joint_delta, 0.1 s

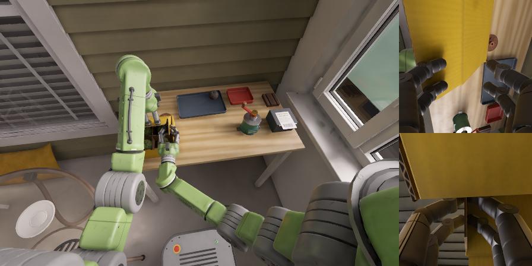R joints -46 6 8 64 -83 -60 35, 601 58 139, 100 -8 0, 8 99 6, 0, tips 18 -6 147, 18 7 147, -18 7 146, -18 -7 145. L joints -12 3 68 55 52 -142 -114, 589 103 278, 28 -1 -96, 96 -1 28, 54, tips 18 36 147, 18 -34 147, -18 -34 147, -18 36 146. Torso joints 734. Base. Camera 104 -10 810, 56 -9 -82, -15 -99 0

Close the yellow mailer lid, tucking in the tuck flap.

R501502501500501501499500t500514493i500480489m500480490r500515492 L495448478577457548466502t500500500i500498500m500499500r500500500 B500500500
